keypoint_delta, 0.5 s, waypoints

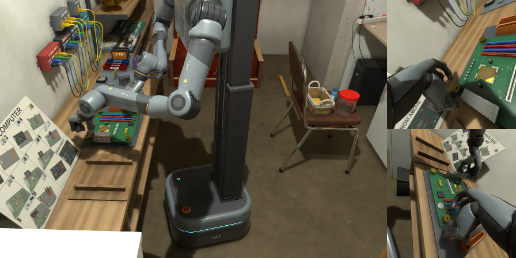R -272 815 1253, -1 100 0, -71 0 -70, 16, tips 17 24 108, 26 69 109, 6 44 74, -13 40 67. L -449 814 1065, -2 100 0, 82 1 -57, 16, tips 17 -24 107, 26 -69 109, 6 -44 75, -13 -40 67. Base. Camera 872, 0 60 80, 100 0 0

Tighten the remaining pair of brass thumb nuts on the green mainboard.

R500511501503501502496501496t499500500i500501500m500500500r500500499 L499512502498500500506501495t500499500i500501500m500500499r500500499 B500500500
